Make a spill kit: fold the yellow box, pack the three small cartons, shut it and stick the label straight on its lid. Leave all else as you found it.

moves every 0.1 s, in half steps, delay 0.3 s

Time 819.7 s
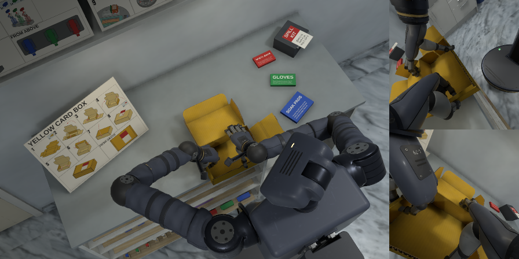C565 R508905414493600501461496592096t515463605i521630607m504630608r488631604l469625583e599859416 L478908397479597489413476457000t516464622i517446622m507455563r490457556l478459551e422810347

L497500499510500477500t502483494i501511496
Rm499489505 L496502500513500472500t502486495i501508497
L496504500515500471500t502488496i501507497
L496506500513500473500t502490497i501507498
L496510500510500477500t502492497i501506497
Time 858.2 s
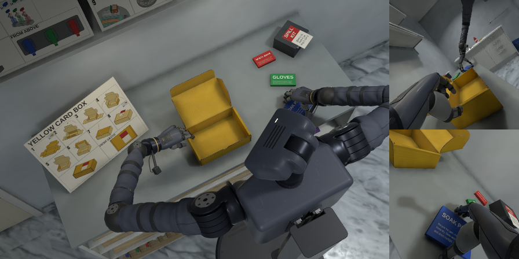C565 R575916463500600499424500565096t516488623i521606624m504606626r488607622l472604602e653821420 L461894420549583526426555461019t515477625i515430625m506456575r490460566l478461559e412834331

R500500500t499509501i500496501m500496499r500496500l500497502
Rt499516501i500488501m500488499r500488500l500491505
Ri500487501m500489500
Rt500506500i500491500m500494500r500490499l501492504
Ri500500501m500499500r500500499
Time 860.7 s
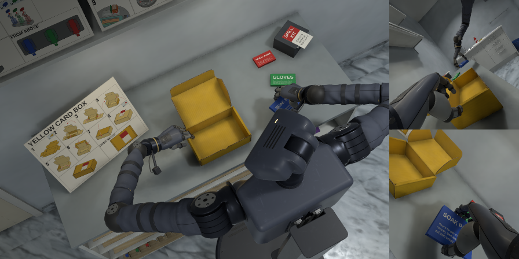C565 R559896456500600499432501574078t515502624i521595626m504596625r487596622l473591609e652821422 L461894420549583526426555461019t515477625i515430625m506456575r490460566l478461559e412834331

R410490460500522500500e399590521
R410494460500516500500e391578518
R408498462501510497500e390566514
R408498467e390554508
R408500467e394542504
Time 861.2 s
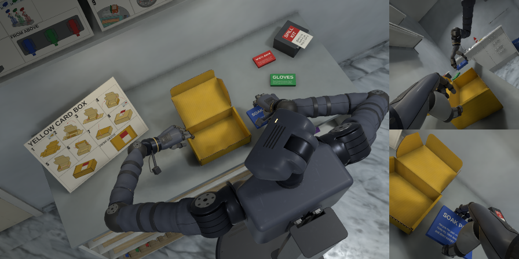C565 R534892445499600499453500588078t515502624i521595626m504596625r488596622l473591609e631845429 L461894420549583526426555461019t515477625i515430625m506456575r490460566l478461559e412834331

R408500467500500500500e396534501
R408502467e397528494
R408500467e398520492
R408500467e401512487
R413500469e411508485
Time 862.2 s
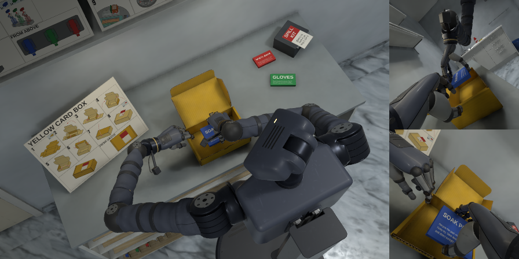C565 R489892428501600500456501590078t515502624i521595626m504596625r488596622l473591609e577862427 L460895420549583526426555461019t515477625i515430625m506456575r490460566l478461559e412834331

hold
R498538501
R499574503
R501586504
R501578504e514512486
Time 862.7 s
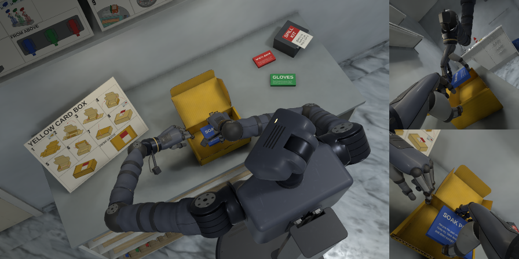C565 R489893429500600500456500590078t515502624i521595626m504596625r488596622l473591609e577862427 L460894420549583526426555461019t515477625i515430625m506456575r490460566l478461559e412834331

R501562502
R500544500
R499524498
hold
hold
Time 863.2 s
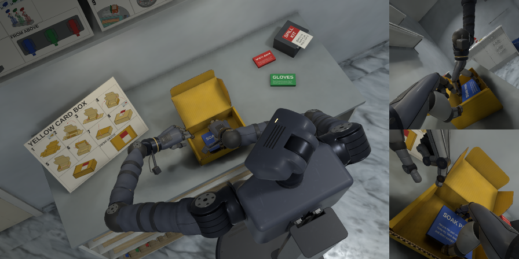C565 R489913429501600500456501590078t515502624i521595626m504596625r488596622l473591609e580866423 L460894420549583526426555461019t515477625i515430625m506456575r490460566l478461559e412834331

hold
hold
Rt500512500i499494501m500496500r500498500l500501500
Rt500499500i500499500m500499500r500500501l500501500
Rt500499500i500502500m500502500r500502500
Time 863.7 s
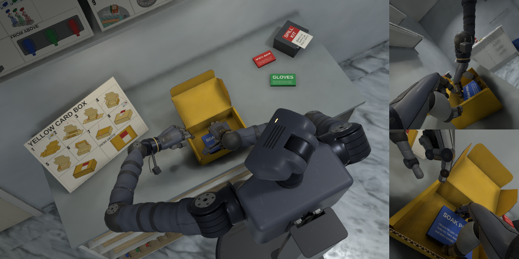C565 R489915429500600500456500590078t515502624i521595626m504596625r488596622l473591609e580867422 L461894420549583526426555461019t515477625i515430625m506456575r490460566l478461559e412834331

Rt500498500i500503500m500503500r500503500l500502499
Rt500498500i500504500m500504500r500504500l500504498
Rt500494500i500503500m500504500r500504500l500508497
Rm500502500r500501500l499509496
Ri500499500m500499500l499507497
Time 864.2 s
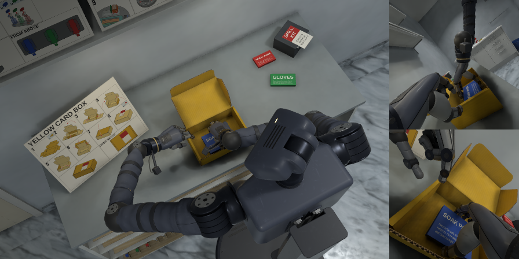C565 R489915429500600500456500590085t515499624i521599625m504599625r488599622l473591608e580867422 L461894420549583526426555461019t515477625i515430625m506456575r490460566l478461559e412834331

Rm500499500l499504498
hold
R500478500
R500436500
R510410505e499480526
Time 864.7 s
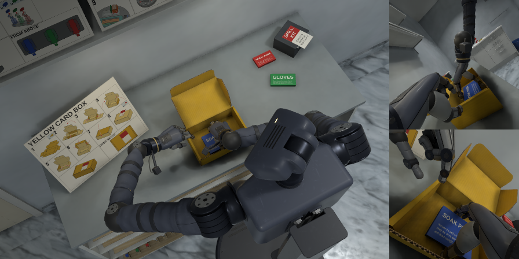C565 R489915429500600500456500590092t514493624i521599625m504600625r488600622l473598605e580867422 L461894420549583526426555461019t515477625i515430625m506456575r490460566l478461559e412834331

R528412511500500500500e514478531
R551436521e541480529
R576468531e573484523
R593488535e594482518
R597492536e603476512
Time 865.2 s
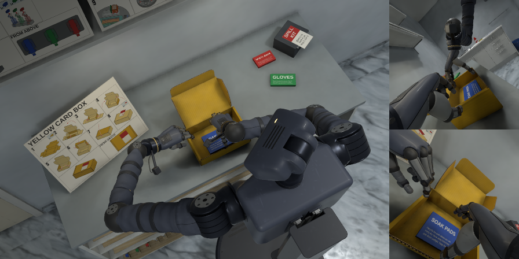C565 R493897431500600500456500590092t515493624i521600625m504600625r488600622l473597606e581864426 L460894420549583526426555461019t515477625i515430625m506456575r490460566l478461559e412834331

R595492536e604470508
R593494537e603464501
R590494540500502500500e600458498
R588498546500506500500e594452494
R582504557500510500500
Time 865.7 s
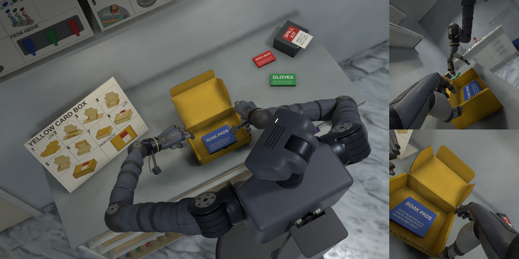C565 R518893441500600500456500590092t515493624i521600625m504600625r488600622l473597606e606857431 L461894420549583526426555461019t515477625i515430625m506456575r490460566l478461559e412834331

R569510570500516500500
R560514580499520498500
R552518585499524498500
R548520587500526500500
R548520587500526500500
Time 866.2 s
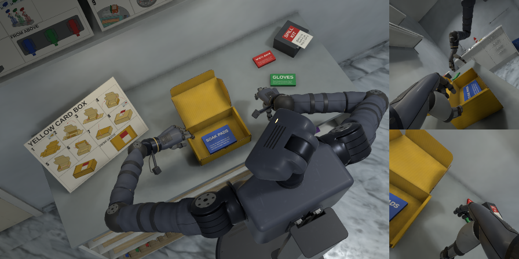C565 R539894456500600500465500594092t515493624i521600625m504600625r488600622l473597606e629846429 L461894420549583526426555461019t515477625i515430625m506456575r490460566l478461559e412834331

R548520587500526500500e503488507
R546520587502526499500
R546520587502526499500
R546520587502526499500
R536514567502520499500
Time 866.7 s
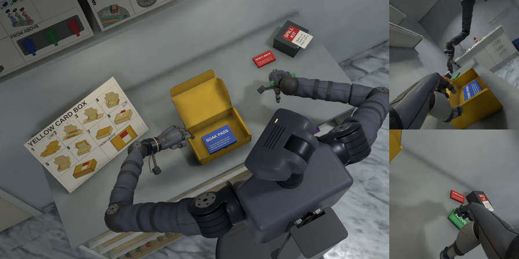C565 R553899480500600499488501599092t515493624i521600625m504600625r488600622l473597606e633842430 L461894420549583526426555461019t515477625i515430625m506456575r490460566l478461559e412834331

R518506530500510500500
R504500505
hold
hold
hold
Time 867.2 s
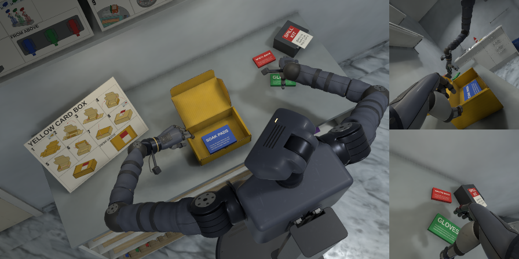C565 R561903496500600499505501600092t515493624i521600625m504600625r488600622l473597606e630842431 L461894420549584526426555461019t515477625i515430625m506456575r490460566l478461559e412834331

R502532512t500505500i500496500m500496500r500497500l499499501
R507560523t500506500i500495500m500495500r500496500
R505564518m500495500
R502548506t500506501i500497500m500498500r500497500
R500526500t500501500i500499500m500499500
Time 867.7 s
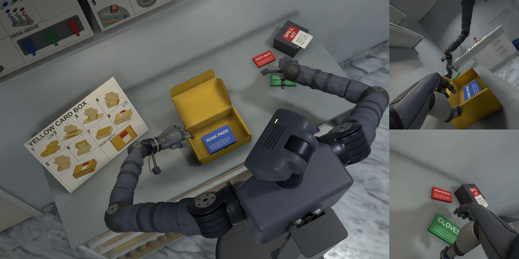C565 R562907498500600499505501600086t515496624i521597626m504598625r488599622l472597606e629843431 L461894420549583526426555461019t515477625i515430625m506456575r490460566l478461559e412834331

hold
Ri500501500
hold
Rt500505500i500496500m500496500r500497500l500499501
Rt500513500i500488500m500488500r500489500l500492503
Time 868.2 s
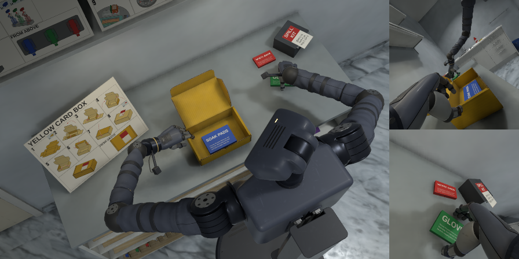C565 R562916500500600499505501600079t515500624i521594625m504595625r488595622l472596607e626847430 L461894420549583526426555461019t515477625i515430625m506456575r490460566l478461559e412834331

Rt500513500m500488500r500489500l501490503
Rt500512500i500489500m500488500r500489500l500488501
Rt500502500i500499500m500499500
Rt501509500i500496500m500499500r500495500
Rt501518498i500493499m500498499r500498499
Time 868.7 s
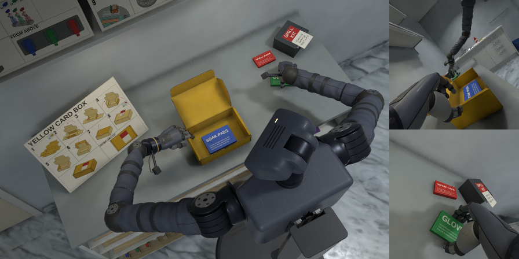C565 R562916500500600499505501600057t515511624i521583626m504583625r488585622l473586610e626847430 L461894420549583526426555461019t515477625i515430625m506456575r490460566l478461559e412834331

Rt501522497i500490499m500495499r500498499
Rr500497499
Rt500521496i500486499m500492499r500497500l500497500
Rt500521496
hold
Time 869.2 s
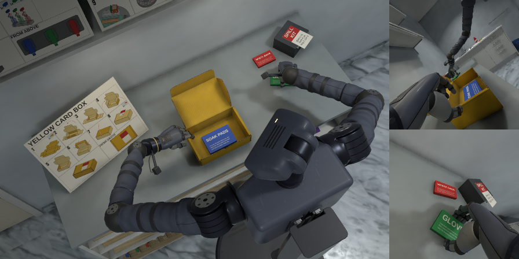C565 R562916500500600499505501600052t516514624i521582625m504582625r488582621l472581609e626847430 L461894420549583526426555461019t515477625i515430625m506456575r490460566l478461559e412834331

Rr500497500
hold
R499496498
R498472494e510484505
R493446488e516476509
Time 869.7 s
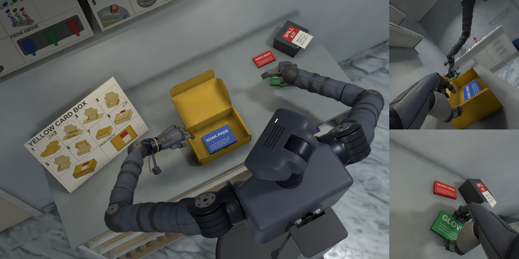C565 R562916500500600499505501600052t515514624i521581626m504581625r488581622l472578609e626847430 L461894420549583526426555461019t515477625i515430625m506456575r490460566l478461559e412834331

R481426473502498499500
R471422453500496500500
R464436434500488500500
R459456421500480500500
R458474411498476501500
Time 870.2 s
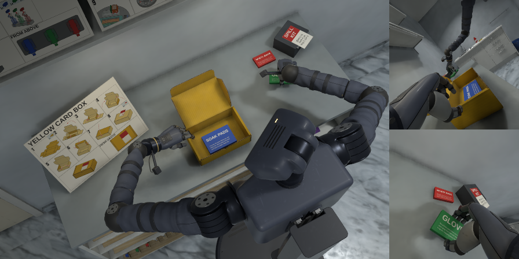C565 R559904495500600500504500600052t515514624i521581626m504581625r488581622l472578609e629843432 L461894420549583526426555461019t515477625i515430625m506456575r490460566l478461559e412834331

R458486407498474501500
R458490407500472500500e502502495
R456490408500470500500
R454490408498470501500
R452492409498472501500
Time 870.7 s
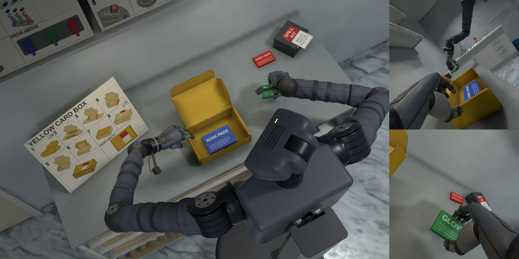C565 R548894472500600500484500599052t515514624i521581626m504581625r488581622l472578609e632842430 L461894420549583526426555461019t515477625i515430625m506456575r490460566l478461559e412834331

R445492416498476501500
R433492425500482500500
R419496439499488498500t499522496m501494499e419544512
R409498451e401542516
R404500462498498501500
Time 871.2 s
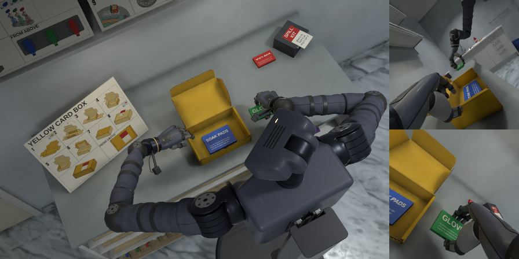C565 R535892448500600500460500592052t515514624i521581626m504581625r488581622l472578609e628847429 L461894420549583526426555461019t515477625i515430625m506456575r490460566l478461559e412834331

R403500464
R404500466
R404500466
R405500464e395512489
R411500468
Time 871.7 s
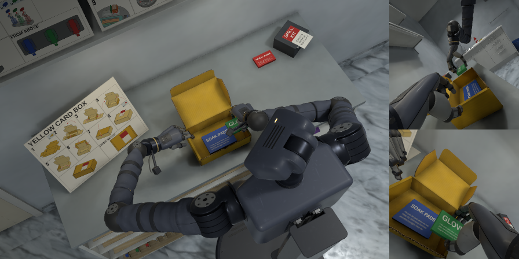C565 R509892436500600499456501590052t514514624i521581626m504581625r488582622l472578609e602859431 L460894420549583526426555461019t515477625i515430625m506456575r490460566l478461559e412834331

R445500480
R482498492
hold
hold
hold
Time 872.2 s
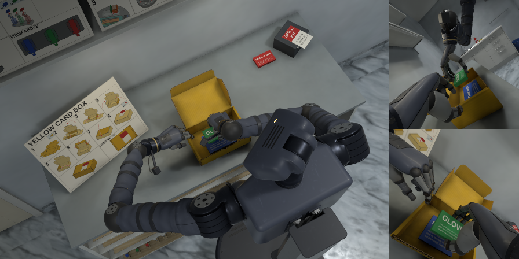C565 R489892428500600499456501590052t514514624i521581626m504581625r488582622l472578609e577862427 L460895420549583526426555461019t515477625i515430625m506456575r490460566l478461559e412834331

Rt501522496i499488498m500493499
R499518503
R500548504
R500568504
R501568502e510512488
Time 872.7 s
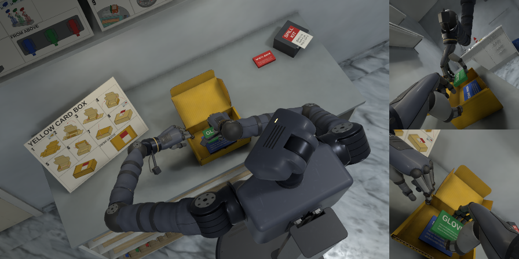C565 R489892428500600499456501590052t514514624i521581625m504581625r488582622l472578609e577862427 L460894420549583526426555461019t515477625i515430625m506456575r490460566l478461559e412834331

R499556503e508508493
R500544500
R500528500
hold
hold
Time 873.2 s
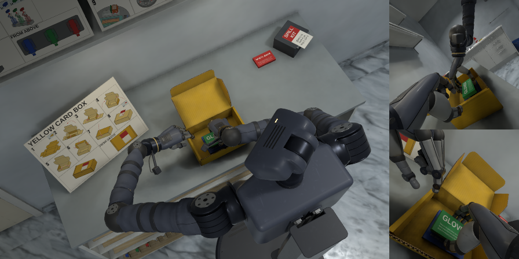C565 R489908429500600499456501590052t514514624i521581625m504581625r488581622l472578609e579865424 L461894420549583526426555461019t515477625i515430625m506456575r490460566l478461559e412834331

hold
hold
R500500500502500499500t501517497i500491499m500495499
Rt500506500i500497500m500498500r500499500
Rt500499500i500501500m500501500r500501500l500501500
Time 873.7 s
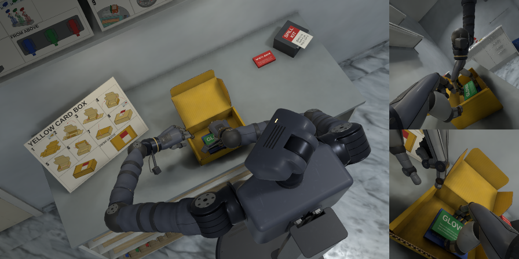C565 R489911429500600499456501590052t514514624i521581625m504581625r488581622l472578609e580866423 L461894420549583526426555461019t515477625i515430625m506456575r490460566l478461559e412834331

Rt500498500i500502500m500502500r500503500l500503500
Rt500498500i500503500m500504500r500504500l500504500
Rt500497500i500504500m500504500r500505500l500505500
Rt500495500i500504500r500503500l501507500
Rt500496500i500502500m500501500
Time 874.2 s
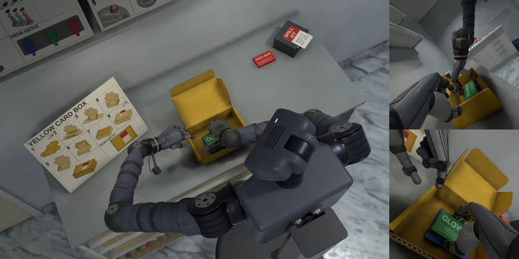C565 R489911429500600500456500590057t515511624i521583625m504583625r488583622l472580609e579866423 L461894420549583526426555461019t515477625i515430625m506456575r490460566l478461559e412834331

Rt500498500l501502500
Rl500500501
R502492499l500501500
R502458499
R505424502l500501500
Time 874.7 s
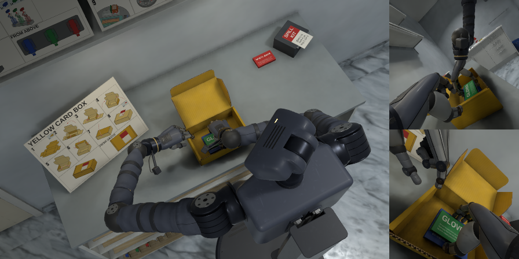C565 R489911429500600500456500590065t515507625i521587625m504587625r488587622l473587609e579866423 L461894420549583526426555461019t515477625i515430625m506456575r490460566l478461559e412834331

R528424513l499503499e517478528
R558446523l499503499e548478531
R578468530
R588486535
R591492536
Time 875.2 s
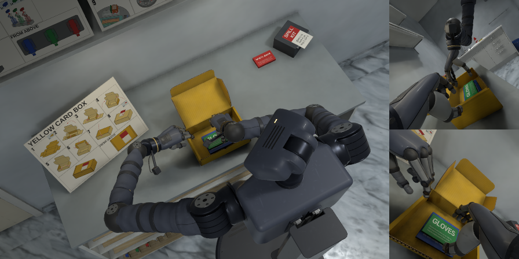C565 R493897431500600500456500590065t515507624i521587625m504587625r488587622l473587610e581863427 L460894420549583526426555461019t515477625i515430625m506456575r490460566l478461559e412834331

R592494533e600470509
R590494534e601462506
R588494539e599456501
R581496550
R571500563
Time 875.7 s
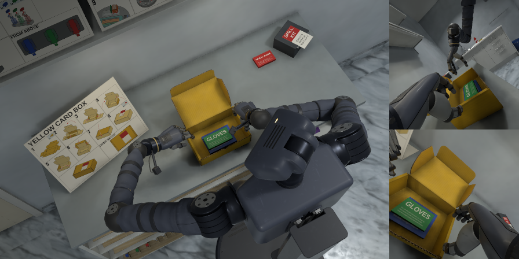C565 R517893440500600500456500590065t515507624i521587625m504587625r488587622l473586610e605858431 L461894420549583526426555461019t515477625i515430625m506456575r490460566l478461559e412834331

R553506576
R533510588
R519512595
R513514596
R513514596
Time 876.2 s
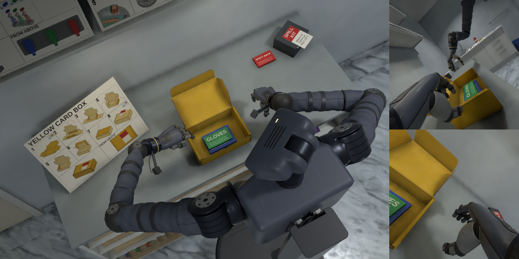C565 R536893457500600500456500590065t515507624i521587625m504587625r488587622l473586610e627846431 L461894420549583526426555461019t515477625i515430625m506456575r490460566l478461559e412834331

R515514595e490484519
R513512596
R513512596
R511514596
R512514594
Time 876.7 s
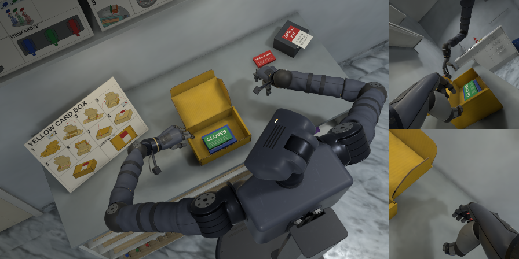C565 R539897484500600499456501590065t515507624i521587625m504587625r488587622l473586610e627841434 L461894420549583526426555461019t515477625i515430625m506456575r490460566l478461559e412834331

R512514594
R513514596
R513514596
R510512588
R505508554
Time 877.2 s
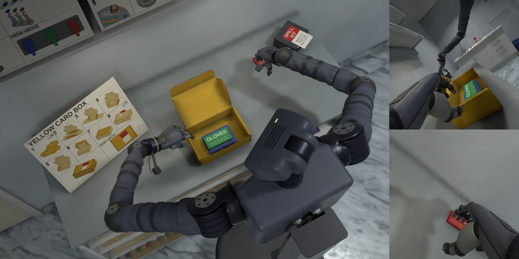C565 R543901510500600499456501590065t515507624i521587625m504587625r488587622l473585610e619840440 L461894420549584526426555461019t515477625i515430625m506456575r490460566l478461559e412834331

hold
hold
hold
R500500500
hold
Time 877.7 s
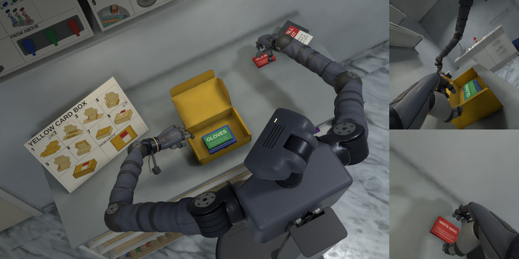C565 R544903525500600499456500590065t515507624i521587625m504587625r488587622l473585610e607839444 L460894420549583526426555461019t515477625i515430625m506456575r490460566l478461559e412834331

R499508503t500494500i500505500m500506500r500506500l500507498
R498520505
R498528507l499507498
R497530508l499504499
R496530506i500501500
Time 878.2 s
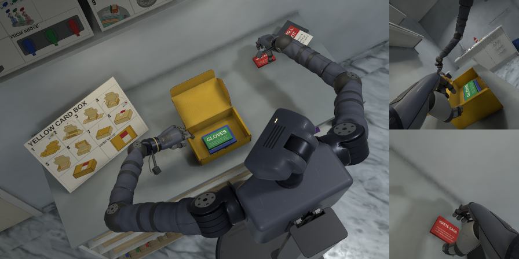C565 R544904525500600500456500590070t514504625i521590625m504590626r488590622l473589609e607839444 L460894420549583526426555461019t515477625i515430625m506456575r490460566l478461559e412834331

R499530503
R500528500
R502528499
R500522500
hold
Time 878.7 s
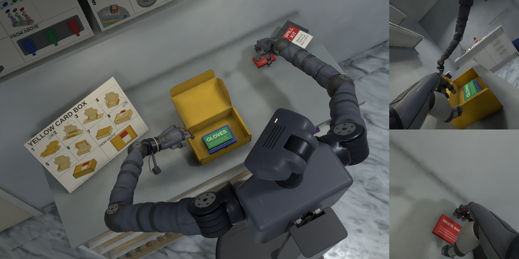C565 R544913527500600500456500590076t514501624i521592625m504592625r488593622l472594607e602842444 L460894420549583526426555461019t515477625i515430625m506456575r490460566l478461559e412834331

hold
hold
Rt501508500i500492500m500492500r500492500l500487502
Rt501511500i500488500m500488500r500489500l500483502
Rt500511500i500488500m500488500r500489500
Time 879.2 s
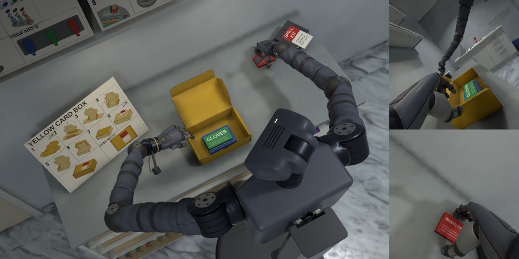C565 R544916527500600500456500590076t514501624i521592625m504592625r488593622l472594607e599843443 L460894420549583526426555461019t515477625i515430625m506456575r490460566l478461559e412834331

Rt500510500i500490500m500490500r500490500l500496500
Rt500503500i500495500m500495500r500495500l500499500
Ri500499500m500499500r500494500l500499500
Rt500511499i500496499m500499499r500499499
Rt501520497i500492499m500497499r500498499
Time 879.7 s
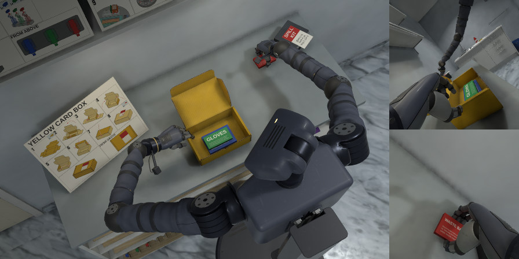C565 R544916527500600500456500590052t515512625i521579626m504579626r488579622l472578609e599843443 L461894420549583526426555461019t515477625i515430625m506456575r490460566l478461559e412834331

Rt501523497i500490499m500495499r500498499
Rt500523496i500487498m500492499l500498500
Ri500486498l500496500
hold
hold
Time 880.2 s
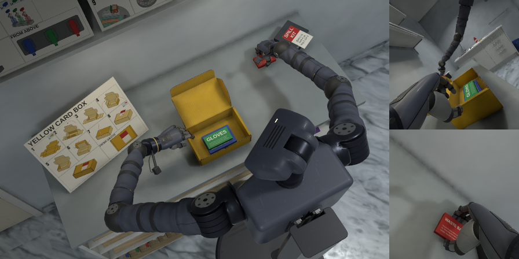C565 R544916527500600500456500590049t516514624i521579625m504579625r487578621l472577609e599843443 L461894420549583526426555461019t515477625i515430625m506456575r490460566l478461559e412834331

hold
R499486496
R498460490e529482504
R497438475
R493428453
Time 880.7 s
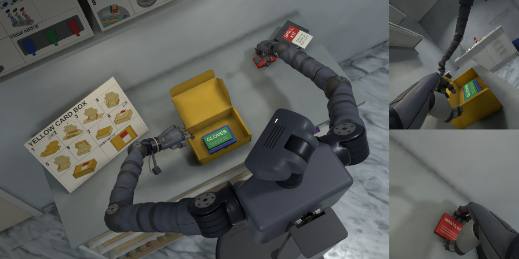C565 R544916527500600500456500590049t516514624i521578625m504578625r487578621l472573609e599843443 L461894420549583526426555461019t515477625i515430625m506456575r490460566l478461559e412834331

R489432431
R488446417
R488464408
R491480403
R492488400
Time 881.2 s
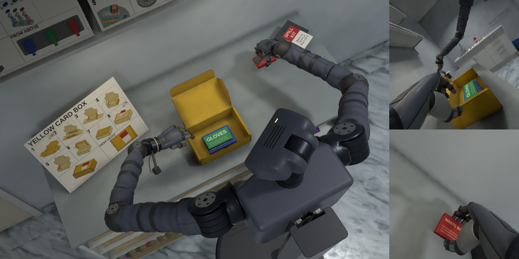C565 R542900515500600501456499590049t516514624i521578625m504578626r487578621l472573609e612839442 L461894420549583526426555461019t515477625i515430625m506456575r490460566l478461559e412834331

R491492398e534498483
R491492398
R491494398
R491494398
R491494398
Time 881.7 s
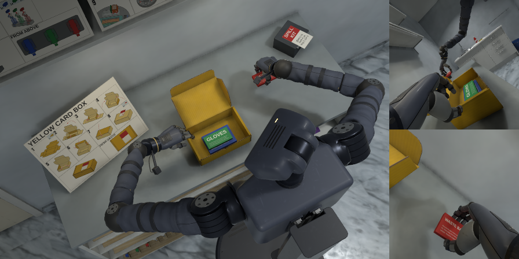C565 R539895488500600501456499590049t516514624i521578625m504578626r487578621l472573609e625839437 L461894420549583526426555461019t515477625i515430625m506456575r490460566l478461559e412834332

R490492401
R490492401
R478494403
R461496410e460536500
R439498425
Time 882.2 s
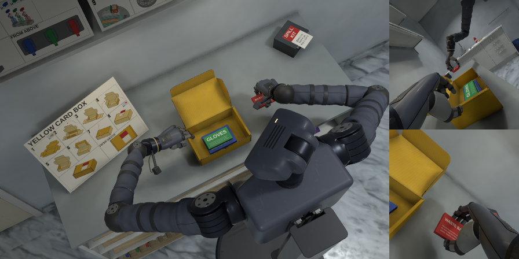C565 R537892461500600501456499590049t516514624i521578625m504578626r487578621l472573609e629842432 L461894420549583526426555461019t515477625i515430625m506456575r490460566l478461559e412834331

R420498443
R411500457
R407500463t499522496i499487498m501492498r501497500e394536504
R405500465e394528502
R406500467e393524496
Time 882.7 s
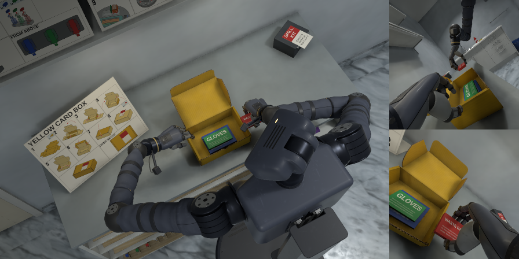C565 R522892440500600500456500590049t516514624i521578625m504578626r487578621l472573609e616853431 L461894420549583526426555461019t515477625i515430625m506456575r490460566l478461559e412834331

R405500465e397518488
R405500465e398512485
R426500475e424506486
R465500488
hold
